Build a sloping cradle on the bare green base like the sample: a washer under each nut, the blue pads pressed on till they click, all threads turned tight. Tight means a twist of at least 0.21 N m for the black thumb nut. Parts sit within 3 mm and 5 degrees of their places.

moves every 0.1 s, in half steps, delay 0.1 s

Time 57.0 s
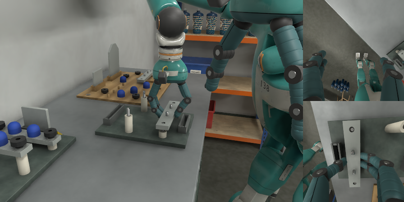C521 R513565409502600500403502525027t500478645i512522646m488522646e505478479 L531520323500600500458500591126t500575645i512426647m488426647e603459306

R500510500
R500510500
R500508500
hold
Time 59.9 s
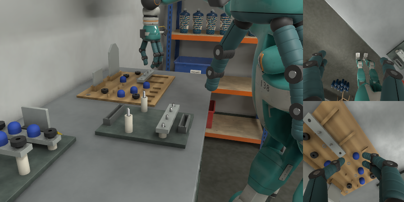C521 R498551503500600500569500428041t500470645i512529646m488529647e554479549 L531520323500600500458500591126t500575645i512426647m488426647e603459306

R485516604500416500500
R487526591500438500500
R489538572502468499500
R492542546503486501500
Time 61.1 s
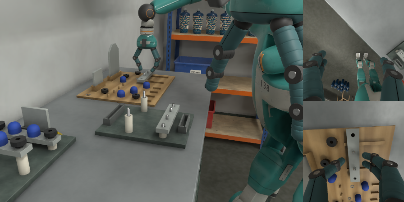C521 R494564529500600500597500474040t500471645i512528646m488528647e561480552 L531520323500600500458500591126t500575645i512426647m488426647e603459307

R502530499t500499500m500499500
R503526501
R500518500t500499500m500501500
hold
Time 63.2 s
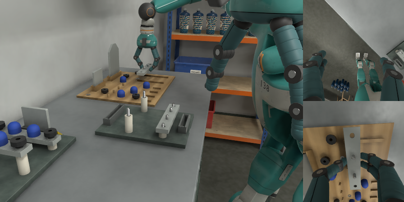C521 R494560527500600500596500474026t500478645i512522646m488522646e562480552 L531520323500600500458500591126t500575645i512426647m488426647e603459306

R496456393
R497476381
R497490377
R497498377
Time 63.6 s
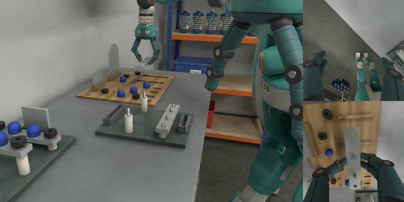C521 R494550505500600500596500474026t500478645i512522646m488522646e553478549 L531520323500600500458500591126t500575645i512426647m488426647e603459306

R496500375500498500500
R496500375e413492436
R495500377e418486429
R496498375
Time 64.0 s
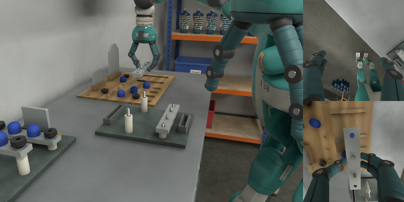C521 R493550477500600501597500475026t500478645i512522646m488522646e535477538 L531520323500600500458500591126t500575645i512426647m488426647e603459307

R496500375
R497500377
R497500377
R497500381e448496396
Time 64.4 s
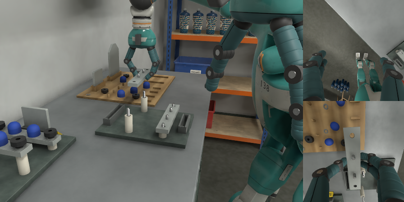C521 R493550450500600501597500474026t500478645i512522646m488522646e518475518 L531520323500600500458500591126t500575645i512426647m488426647e603459307

R497502394e462494405
R498502410e472498418
R498504429
R497506450
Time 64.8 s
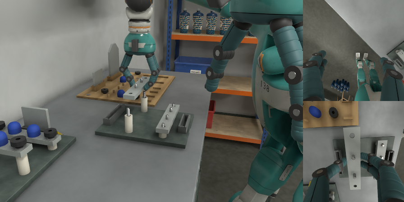C521 R492550426500600501597500474026t500478645i512522646m488522646e508475497 L531520323500600500458500591126t500575645i512426647m488426647e603459306

R498506470
hold
R501500497
hold
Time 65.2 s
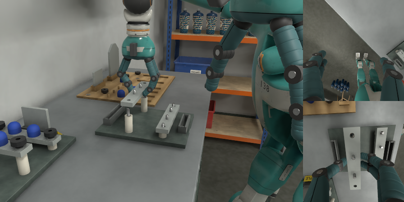C521 R492551418500600500597500474026t500478645i512522646m488522646e506476490 L531520323500600500458500591126t500575645i512426647m488426647e603459306

hold
R500502500
R499506503498500501500
R499510503496500502500
R499510503
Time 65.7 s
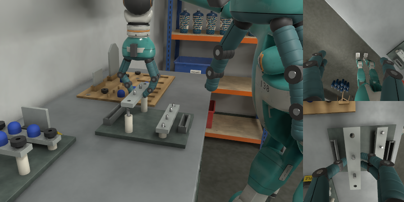C521 R492552418500600500597500474026t500478645i512522646m488522646e506476490 L531520323500600500458500591126t500575645i512426647m488426647e603459306

R500510500
R500510500
R500510500
R500510500
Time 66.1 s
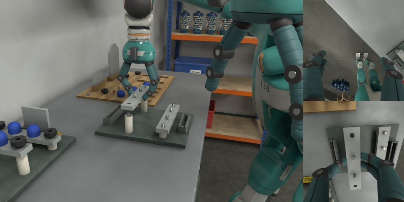C521 R492554418499600498597500474026t500478645i512522646m488522646e506477491 L531520323500600500458500591126t500575645i512426647m488426647e603459306

R500510500
R500508500
R500510500
R500510500
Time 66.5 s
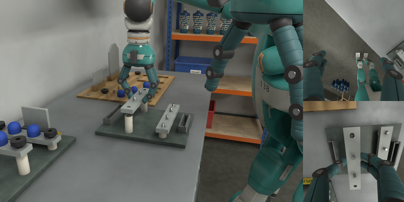C521 R492557418499600498597500474026t500478645i512522646m488522646e506478490 L531520323500600500458500591126t500575645i512426647m488426647e603459306

R500510500
R500510500
R500508500
R500506500
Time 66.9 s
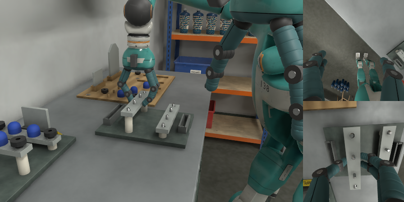C521 R492559418499600498597500474026t500478645i512522646m488522646e505479490 L531520323500600500458500591126t500575645i512426647m488426647e603459306

hold
hold
Rt500513496i500490497m500489497
R500500500t500504499i500497499m500497499
R500496500t500499500i500501500m500501500
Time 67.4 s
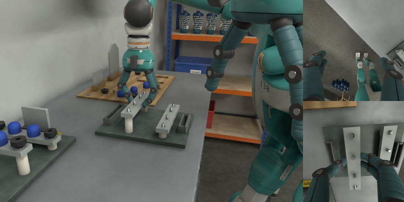C521 R492560418499600498597500474026t500478645i512522646m488522646e505480490 L531520323500600500458500591126t500575645i512426647m488426647e603459306

R500492500t500498500i500502500m500502500
R500480500t500497500i500503500m500503500
R500464500t500496500i500504500m500504500e506480504
R495452507t500495500i500505500m500505500e510472506
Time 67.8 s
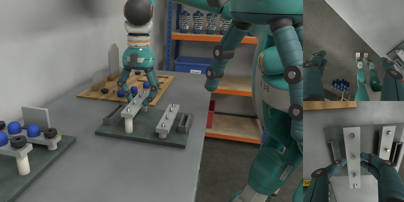C521 R492557418499600498597500474032t500475645i512524646m488524646e506479490 L531520323500600500458500591126t500575645i512426647m488426647e603459306

R484448517
R466460535502502499500
R451476549502504499500
R450494552502504499500t500499500
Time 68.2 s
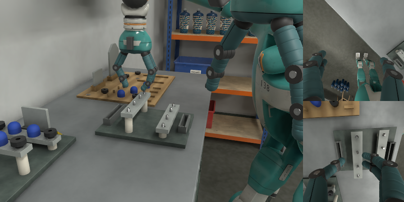C521 R488547422499600499597500474041t500471645i512529646m488529646e508474494 L531520323500600500458500591126t500575645i512426647m488426647e603459307

R459506543
R472516529
R484520517
R492514506
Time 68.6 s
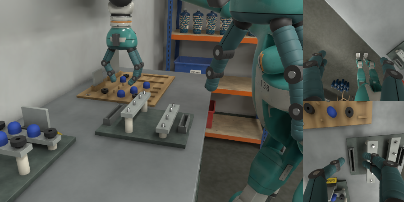C521 R479548432500600499596500472042t500470645i512529646m488529646e509476500 L531520323500600500458500591126t500575645i512426647m488426647e603459307

hold
hold
hold
Rt500498501i500502501m500502501
Rt500487504i500513504m500513504
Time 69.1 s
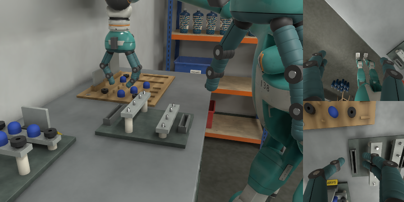C521 R478550433500600500596500472042t500470645i512529646m488529646e509477500 L531520323500600500458500591126t500575645i512426647m488426647e603459307

Rt500473504i500524503m500528503
Rt500461500i500538500m500539500
Ri500534497m500530497
Rm500521496
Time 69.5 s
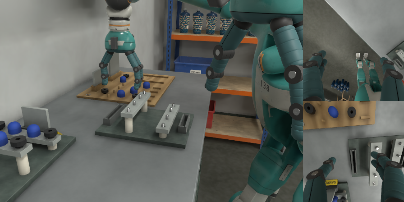C521 R478550432500600500596500472102t500439649i512558650m488560650e509477500 L531520323500600500458500591126t500575645i512426647m488426647e603459307

Rt500490497
hold
Rt500497499
Ri500501500
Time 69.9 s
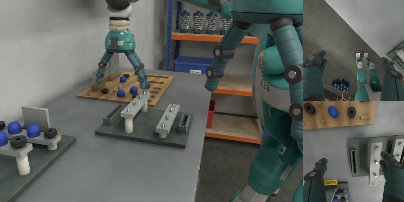C521 R478550432500600500596500472126t500425646i512573647m488573647e509477500 L531520323500600500458500591126t500575645i512426647m488426647e603459307

R493500508t500509500i500492500m500491500
R481500521t500512500i500488500m500488500e504496507
R468500534500502500500t500511500i500489500m500488500
R456498546t500509499i500490499m500489499
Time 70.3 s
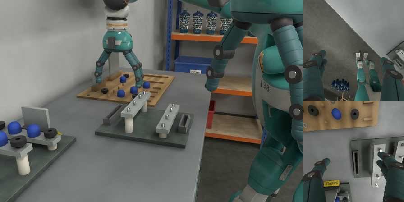C521 R475550435500600500596500472113t500434646i512564647m488564647e509477501 L531520323500600500458500591126t500575645i512426647m488426647e603459307

R443502562502504499500t500507500i500489500m500489500
R433500571500506500500t500506500i500489500m500489500
R426502579500508500500t500506500i500488500m500488500e504508516
R422506581501508502500t500507499i500488497m500488496e499512507
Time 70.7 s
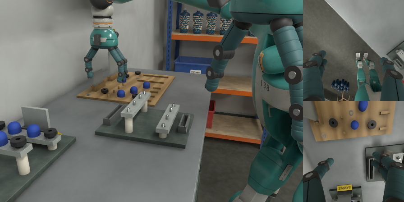C521 R462550449500600500595500468092t500443646i512552647m488551647e510479505 L531520323500600500458500591126t500575645i512426647m488426647e603459307

R424516580501508502500t500507500i500488493m500488492e493520499
R429528573500508500500t500508500i500487487m500487486e491524491
R444544559500506500500t500508498i500488487m500488488
R461552539t500509494i500489490m500490491
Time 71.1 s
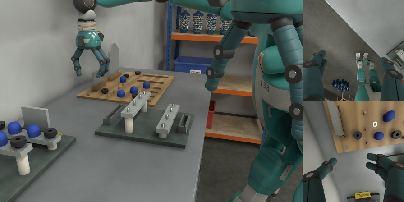C521 R445555466501600500593499463067t500451646i512536638m488535637e509483505 L531520323500600500458500591126t500575645i512426647m488426647e603459307

R479550521t500509490i500490495m500490496
R489542510t500511487i500491498m500491498
R496528504t500512489i500493500m500495500
R500512500t500510493i500495500m500495500
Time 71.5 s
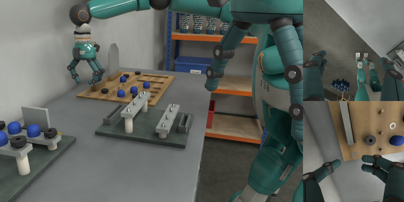C521 R441565471500600500593500462042t500464634i512524631m488523630e507490503 L531520323500600500458500591126t500575645i512426647m488426647e603459307

Rt500507497i500495500m500495500
Rt500505499i500496500
Rt500505500
Rt500507500
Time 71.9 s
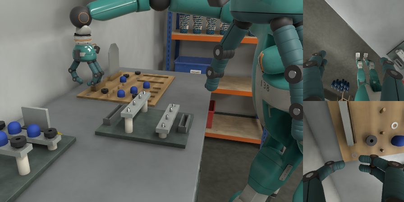C521 R441565471500600500593500462028t500473629i512519631m488519630e507490503 L531520323500600500458500591126t500575645i512426647m488426647e603459307

hold
Rt500505500
R500502500t500500499i500498500m500499500
R500508500t500503498i500496498m500496498
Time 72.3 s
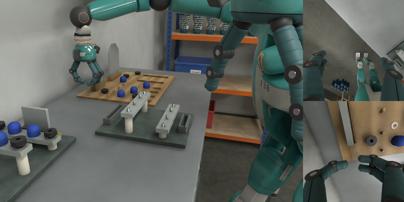C521 R441565471500600500593500462021t500480629i512518631m488518630e507490503 L531520323500600500458500591126t500575645i512426647m488426647e603459307

R500512500t500501500i500499500m500499500
R502512499t500504499i500498499m500497499
R502512499t500500501i500502501m500502501
R500512500t500500501
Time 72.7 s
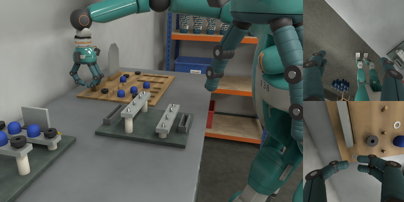C521 R441568471500600500593500462016t500482628i512515630m488516630e507491503 L531520323500600500458500591126t500575645i512426647m488426647e603459307

R500510500
R499510498
R500512500
R500512500
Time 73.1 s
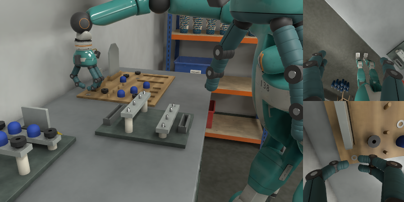C521 R441570470500600500593500462019t500481629i512517631m488517630e506493503 L531520323500600500458500591126t500575645i512426647m488426647e603459307

R500510500
R500510500
R500512500
R500512500
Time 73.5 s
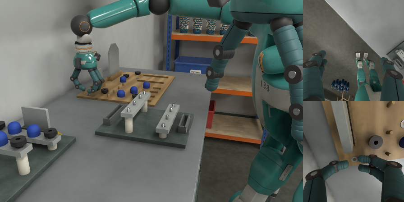C521 R441573471500600500593500462019t500481630i512517631m488517630e506494503 L531520323500600500458500591126t500575645i512426647m488426647e603459307

R500510500
R500508500
R500508500
R500508500
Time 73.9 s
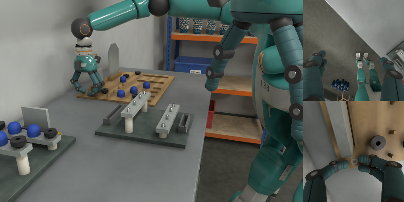C521 R441575470500600500593500462019t500481630i512517631m488517630e506495502 L531520323500600500458500591126t500575645i512426647m488426647e603459307

R500508500
R500508500
R500500500
hold
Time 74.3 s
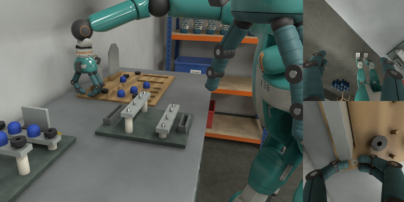C521 R441576470500600500593500462019t500482629i512517630m488517630e506496502 L531520323500600500458500591126t500575645i512426647m488426647e603459307

hold
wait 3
Rt500503500i500498500m500498500
R500502500t500505500i500495500m500495500
R500504500
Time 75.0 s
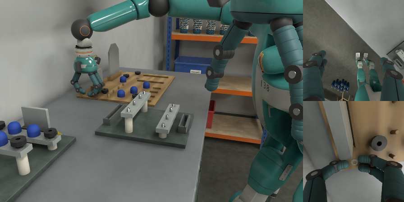C521 R441576470500600500593500462017t500483629i512517631m488517630e506496502 L531520323500600500458500591126t500575645i512426647m488426647e603459307

Rt500504500i500495500m500495500
R500506500t500503500i500495500m500495500
Ri500495500
R501506502502500499500t500503501i500496501m500496501
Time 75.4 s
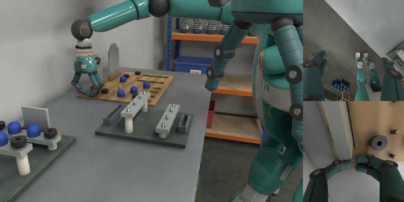C521 R441576470500600500593500462006t500488629i512511630m488511630e506496502 L531520323500600500458500591126t500575645i512426647m488426647e603459307

Rt500498501i500501501m500496501
R501506502t500498500i500501500m500495500
R501506502m500495500
Rt500502499i500498499m500501500
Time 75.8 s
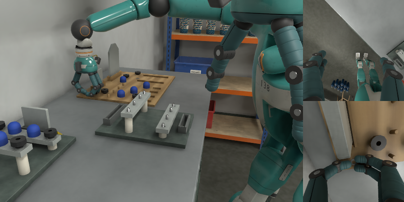C521 R441576470500600500593500462005t500487629i512510630m488507630e506496502 L531520323500600500458500591126t500575645i512426647m488426647e603459307

Rt500504499i500497499m500500499
hold
hold
R500494500i500496499
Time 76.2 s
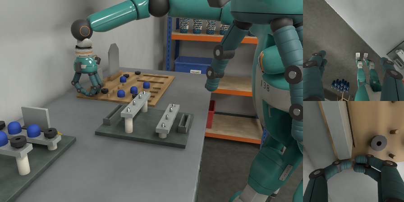C521 R441576470500600500593500462004t500488629i512510630m488507630e506496502 L531520323500600500458500591126t500575645i512426647m488426647e603459307

R500486500
R500470500
R504456498t500502499m500500501
R512442488500498500500
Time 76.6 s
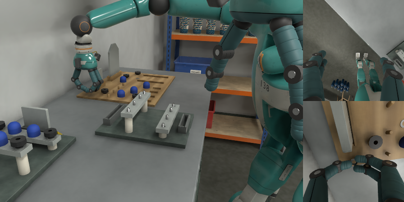C521 R441571471500600500593500462004t500488629i512511631m488507629e506494503 L531520323500600500458500591126t500575645i512426647m488426647e603459307

R521432474500496500500
R541434453500496500500
R560442432500496500500e512458510
R572462420500496500500e505464497
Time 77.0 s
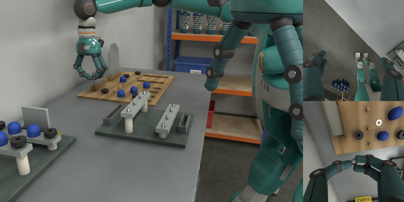C521 R449557462500600500594501465004t500488629i512510631m488506630e508487506 L531520323500600500458500591126t500575645i512426647m488426647e603459307

R577482413499496498500e502476490
R580494409499496498500m500501500e496482479
R580500409500496500500i500495497
R582500408500494500500i500496497
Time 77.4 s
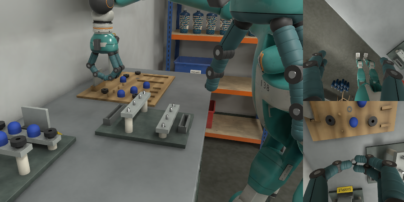C521 R466553443499600500595501468004t500488629i512510631m488506630e509480504 L531520323500600500458500591126t500575645i512426647m488426647e603459307

R582500408499494498500
R582500408499496498500m500501501e488494448
R580500409499496498500e489488438
R580502409499496498500
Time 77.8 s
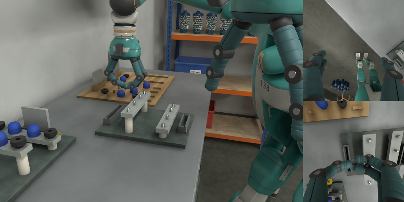C521 R484553423499600500596501471004t500488629i512511631m488507630e507479494 L531520323500600500458500591126t500575645i512426647m488426647e603459307

R580502409500496500500
R579508412500496500500
R572512420498496501500e498502425
R559522430e502502432
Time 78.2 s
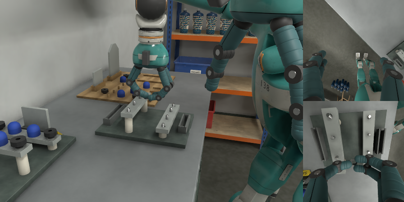C521 R502554403500600501597501474004t500488629i512510631m488507630e505478478 L531520323500600500458500591126t500575645i512426647m488426647e603459307

R547528446499498498500e502510441
R529534468
R516534483
R504518496
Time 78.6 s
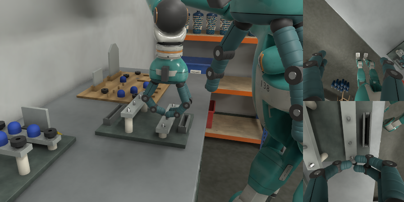C521 R511561393500600501597500475004t500488629i512510631m488507630e505480465 L531520323500600500458500591126t500575645i512426647m488426647e603459307

R502506499
hold
hold
R498500501
R494502501
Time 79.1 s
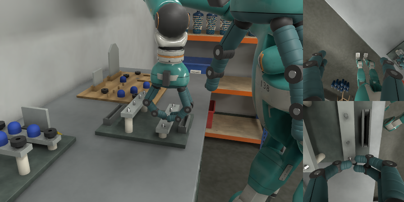C521 R511562393500600500597500475004t500488629i512510631m488507630e505482464 L531520323500600500458500591126t500575645i512426647m488426647e603459307

R491504500
R489504501
R489504501
R489506501
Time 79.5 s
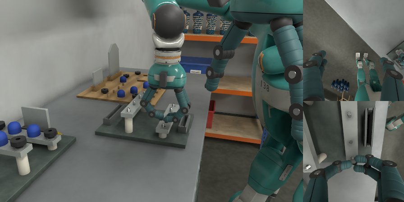C521 R510563393500600500597500475004t500488629i512510631m488507630e505482464 L531520323500600500458500591126t500575645i512426647m488426647e603459306

R494506501
R498506501
R500506500
R500506500
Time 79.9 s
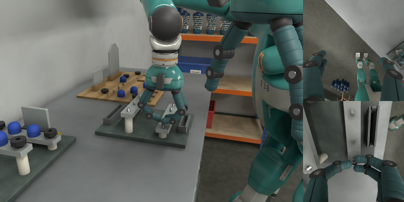C521 R508564393500600500597500475004t500488629i512510631m488507630e504483465 L531520323500600500458500591126t500575645i512426647m488426647e603459306

R500506500
R500506500
R500506500
R500506500
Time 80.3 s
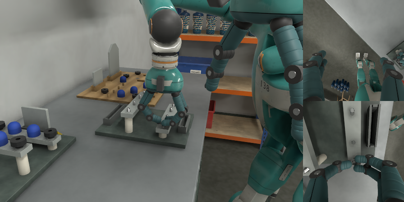C521 R508565393500600500597500475004t500488629i512510631m488507630e504484464 L531520323500600500458500591126t500575645i512426647m488426647e603459306

R500506500
R500506500
R500506500
R500506500
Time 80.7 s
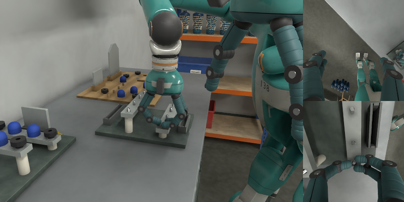C521 R508567393500600500597500475004t500488629i512510631m488507630e504485464 L531520323500600500458500591126t500575645i512426647m488426647e603459306

hold
R500502500
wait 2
R500500500i500497499
Rt500501500i500499500
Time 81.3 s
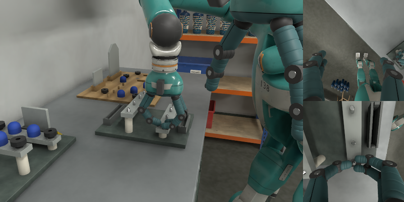C521 R508567393500600500597500475004t500488629i512511631m488507630e504485464 L531520323500600500458500591126t500575645i512426647m488426647e603459307

R500496500t500499500i500501500m500501500
R500492500t500497500i500503500m500503500
R499478503t500496500i500504500m500504500
R501466511500504500500t500494500i500506500m500509500
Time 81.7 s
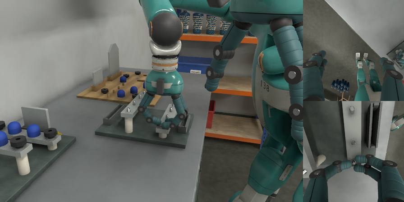C521 R508567393500600500597500475005t500487630i512511631m488508630e504485464 L531520323500600500458500591126t500575645i512426647m488426647e603459306

R503468538500518500500m500508500e503468537
R507478568500536500500
R506486593500550500500
R507492608500558500500
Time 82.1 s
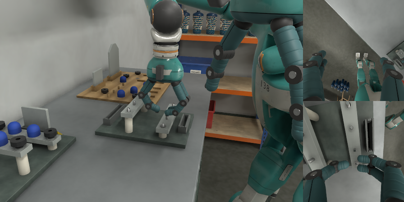C521 R509560401500600500592500462018t500482629i512517631m488516630e504479473 L531520323500600500458500591126t500575645i512426647m488426647e603459306

R507496617500562500500m500501500
R506500620502566499500e527484612
R501500618502566499500e536486609
R492500618500564500500e546496616
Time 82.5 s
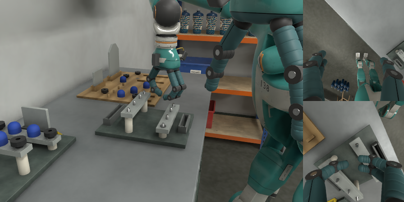C521 R510559426500600500565500424019t500481629i512517631m488517630e508476497 L531520323500600500458500591126t500575645i512426647m488426647e603459306

R483502618500564500500e553504612
R473500616502564499500e561502601
R463498614502564499500
R456500609502564499500
